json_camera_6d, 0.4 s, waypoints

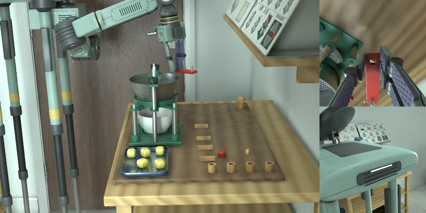R 58 -141 1783, 15 96 24, 83 -26 50, 23. Base. Camera 589, -3 -96 -29
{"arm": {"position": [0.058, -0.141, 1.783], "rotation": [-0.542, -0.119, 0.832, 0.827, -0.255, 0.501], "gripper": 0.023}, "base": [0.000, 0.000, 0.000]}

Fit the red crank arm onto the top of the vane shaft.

{"arm": {"position": [0.010, -0.190, 1.681], "rotation": [-0.229, -0.166, 0.959, 0.964, -0.176, 0.200], "gripper": 0.000}, "base": [0.000, 0.000, 0.000]}
